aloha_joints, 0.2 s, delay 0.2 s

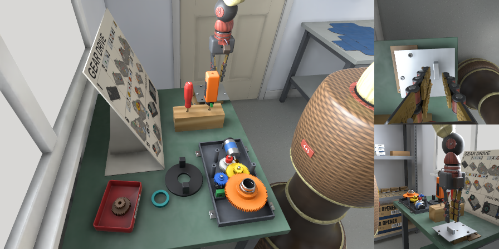R joints 51 24 39 87 1 29 41, 383 -430 89, 0 0 -100, -100 5 0, 22. Torso joints 262. Base. Camera 685 394 617, -15 -71 -69, -98 19 2
[0.888, 0.423, 0.674, 1.525, 0.012, 0.515, 0.718, 0.17, 0.262, 0.000, 0.000, 0.000]

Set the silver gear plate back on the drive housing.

[0.887, 0.450, 0.683, 1.510, 0.013, 0.494, 0.718, 0.17, 0.262, 0.000, 0.000, 0.000]
